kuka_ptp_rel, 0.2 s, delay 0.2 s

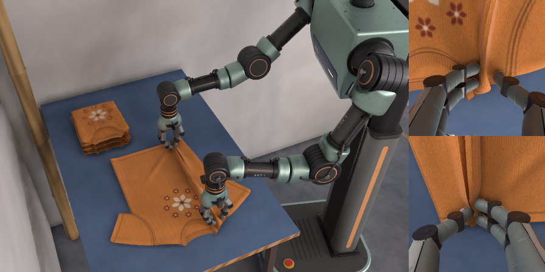R joints 43 -13 41 -9 -83 -8, 614 -108 19, 1 0 -100, 95 30 1, 2, tips 0 -14 146, 12 5 148, -12 5 148. L joints 15 2 85 2 -100 17, 504 253 19, 1 0 -100, -95 -30 -1, 18, tips 0 30 146, 12 -4 147, -12 -5 147. Torso joints 777. Base. Camera 647 1122 1201, -9 -72 -68, -99 13 0

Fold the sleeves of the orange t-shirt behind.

R: GRIP(0.0)
R: SET_thumb({thumb_x 0.0, thumb_y 7.4, thumb_z -6.5})
R: SET_index({index_x 0.0, index_y -6.3, index_z -4.7})
R: SET_middle({middle_x 0.0, middle_y -6.3, middle_z -4.5})
L: PTP_REL {A1 -0.04, A2 -0.04, A3 -0.24, A4 -0.05, A5 0.28, A6 0.00}
L: GRIP(0.0)
L: SET_thumb({thumb_x 0.0, thumb_y -14.6, thumb_z -7.4})
L: SET_index({index_x 0.0, index_y 11.0, index_z -7.1})
L: SET_middle({middle_x 0.0, middle_y 11.5, middle_z -7.0})
